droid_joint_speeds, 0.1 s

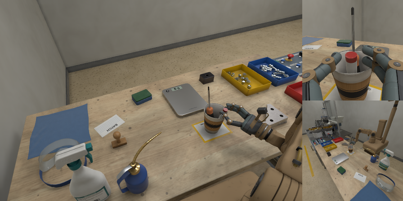R joints 63 74 94 52 118 -118, 397 -170 135, 89 43 11, 43 -90 0, 29, tips 0 -23 122, 10 20 123, -10 20 123. Torso joints 537. Camera 11 242 642, 72 -22 -66, -34 -94 -7

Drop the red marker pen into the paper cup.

[0.00, 0.00, 0.00, 0.00, 0.00, 0.00, 0.66, 0.000, 0.000, 0.000, 0.000, 0.009, 0.000, 0.000, 0.000, 0.000, 0.000]
